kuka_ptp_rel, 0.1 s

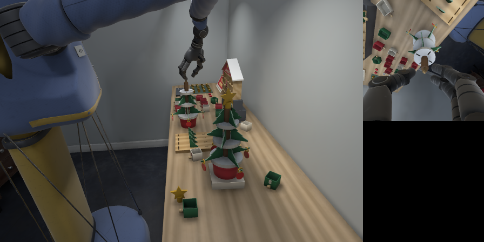R joints 105 18 -104 105 -52 20 -14, 662 181 340, -15 41 -90, -95 -30 3, 36, tips 0 -30 176, 15 29 178, -15 28 178. Torso joints 796. Base. Camera 356 -969 611, 18 88 -43, 97 -23 -6

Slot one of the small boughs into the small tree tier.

GRIP(36.9)
